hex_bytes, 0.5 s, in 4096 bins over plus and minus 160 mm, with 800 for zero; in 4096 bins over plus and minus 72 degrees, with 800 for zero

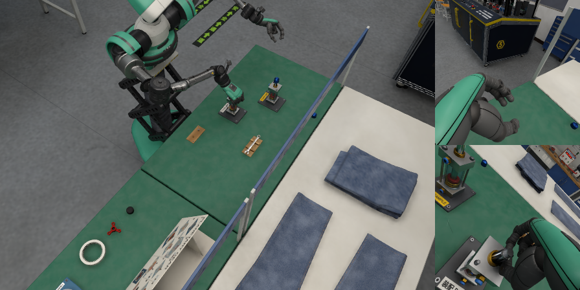R 116 1448 1217, 0 100 1, 89 0 -46, 0, tips 19 39 105, 21 51 107, 7 45 63, -10 42 56, -22 41 52. L 352 1304 1552, 43 67 -61, -82 -1 -58, 30, tips 15 -24 124, 24 -69 125, 6 -70 125, -10 -40 66, -21 -40 59. Base. Camera 1574, 1 84 55, 100 -2 0

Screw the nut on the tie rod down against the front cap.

7F77F97FB7FE8019AFFFF8007DC81D7FF82882B8008008008078128067F780C801800800800800800800AF0800800800800800800800800800800800800800800800800800800
